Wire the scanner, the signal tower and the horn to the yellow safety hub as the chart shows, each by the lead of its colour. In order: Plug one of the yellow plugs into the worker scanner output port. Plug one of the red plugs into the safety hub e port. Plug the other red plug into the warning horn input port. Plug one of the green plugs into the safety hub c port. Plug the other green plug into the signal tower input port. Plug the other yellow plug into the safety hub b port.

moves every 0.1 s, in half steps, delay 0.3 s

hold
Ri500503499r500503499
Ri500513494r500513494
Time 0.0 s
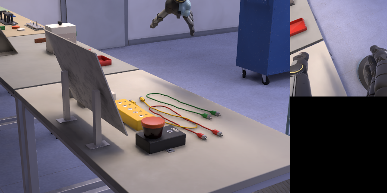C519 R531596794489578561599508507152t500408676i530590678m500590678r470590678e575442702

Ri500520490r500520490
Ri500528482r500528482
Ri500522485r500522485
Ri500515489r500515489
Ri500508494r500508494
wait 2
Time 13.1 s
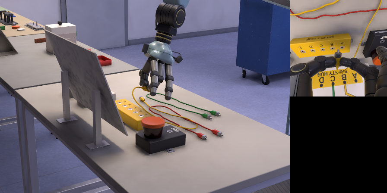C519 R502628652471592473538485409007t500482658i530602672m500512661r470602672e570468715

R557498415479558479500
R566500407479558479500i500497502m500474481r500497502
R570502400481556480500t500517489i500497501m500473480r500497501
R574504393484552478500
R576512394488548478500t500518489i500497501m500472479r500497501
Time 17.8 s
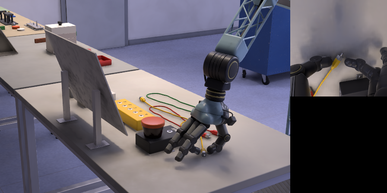C519 R545658586485598492413482454030t500472658i530613666m500525660r470613666e616519661

R511462526501508498500t500506500r500502498
R522466553501516498500t500507500
R525466583503524497500r500501499
R521464603503530497500r500503497
R509464616502536494500
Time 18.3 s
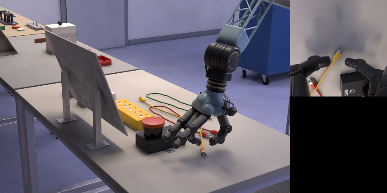C519 R546650589485599492411483457032t500470658i530625657m500525660r470623658e617511661

R499470621502536494500
R488476622504536495500
R480482619504536495500
R472484619502536494500
R463486621502536494500e464464531
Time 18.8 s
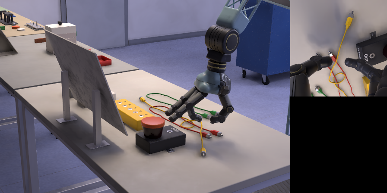C519 R549642617486599496402486484028t500473658i530625657m500525660r470622659e620487664

R458490617502534494500e459474531
R455494614502534494500e452480534
R447496612501534496500e444484540
R445498613499532496500e441486543
R442502610499532496500
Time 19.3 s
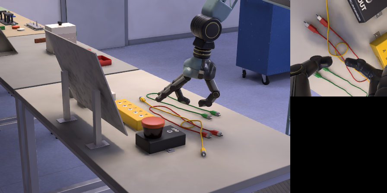C519 R541639647490599501402490515028t500473658i530625657m500525660r470622659e611476673

R436502606499532496500
R433506605499530496500
R431508602499528496500
R427512597499528498500
R422516591499526498500
